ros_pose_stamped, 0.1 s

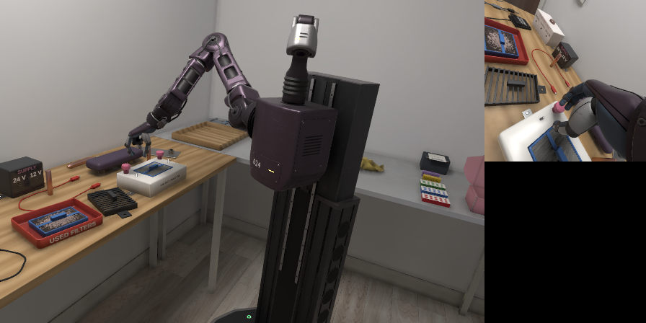R 306 -435 137, 1 0 -100, 81 -58 1, 28, tips 12 19 104, 20 59 105, 5 60 105, -8 34 56, -18 33 50. Base. Camera 708 638 543, -59 -74 -34, -80 59 11
pose: {position: {x: 0.3063, y: -0.4349, z: 0.1366}, orientation: {x: 0.890, y: 0.456, z: 0.002, w: 0.003}}
gripper: {position: 0.0281}
thumb: {thumb_x: 0.0124, thumb_y: 0.0187, thumb_z: 0.1041}
index: {index_x: 0.0200, index_y: 0.0592, index_z: 0.1053}
middle: {middle_x: 0.0050, middle_y: 0.0595, middle_z: 0.1054}
ring: {ring_x: -0.0080, ring_y: 0.0336, ring_z: 0.0555}
little: {little_x: -0.0182, little_y: 0.0329, little_z: 0.0505}
base: {forward: 0.0000, left: 0.0000, turn_left: 0.000}

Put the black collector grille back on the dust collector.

pose: {position: {x: 0.3562, y: -0.4077, z: 0.1357}, orientation: {x: 0.803, y: 0.597, z: 0.003, w: 0.002}}
gripper: {position: 0.0279}
thumb: {thumb_x: 0.0123, thumb_y: 0.0191, thumb_z: 0.1040}
index: {index_x: 0.0200, index_y: 0.0592, index_z: 0.1051}
middle: {middle_x: 0.0049, middle_y: 0.0588, middle_z: 0.1053}
ring: {ring_x: -0.0080, ring_y: 0.0340, ring_z: 0.0549}
little: {little_x: -0.0181, little_y: 0.0330, little_z: 0.0505}
base: {forward: -0.0002, left: 0.0000, turn_left: 0.000}
